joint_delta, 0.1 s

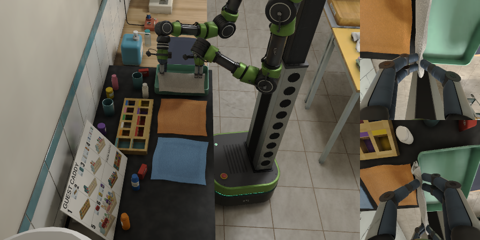R joints -14 11 96 36 -88 120, 529 -43 157, 0 0 -100, -19 -98 0, 1, tips 0 -8 142, 12 11 145, -12 9 145. L joints -30 -8 117 37 -93 117, 345 -10 156, 0 0 -100, -19 -98 0, 0, tips 0 8 142, 12 -10 144, -12 -9 144. Torso joints 817. Base. Camera 660 1424 1416, -10 -66 -74, -99 13 2

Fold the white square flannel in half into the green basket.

R515491502505496484499t500522487i500479490m500481491 L479505487495519511499t500478487i500518491m500517491 B500500500
